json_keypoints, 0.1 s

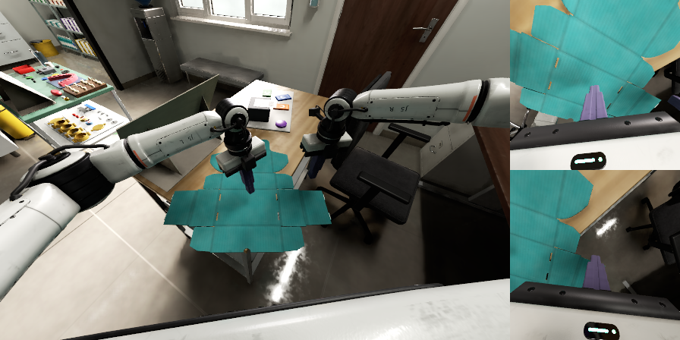R 495 -255 867, 0 0 -100, 7 -100 0, 0. L 460 -31 868, -10 -12 -99, 47 -88 6, 0. Base. Head -7 50. Camera 147 -9 1333, 64 -8 -76, -12 -99 0
{"right": {"points": [494.7, -255.3, 986.5, 494.1, -245.3, 866.5, 495.5, -265.3, 866.5]}, "left": {"points": [471.8, -16.3, 986.0, 464.4, -40.0, 868.1, 455.1, -22.4, 866.9]}, "base": [0.0, 0.0, 0.000], "head": [-0.121, 0.869]}

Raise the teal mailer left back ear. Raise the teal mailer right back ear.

{"right": {"points": [497.8, -248.0, 986.6, 498.1, -238.0, 866.6, 497.7, -258.0, 866.6]}, "left": {"points": [506.4, 28.0, 986.7, 499.6, 9.3, 867.9, 494.1, 28.6, 866.9]}}
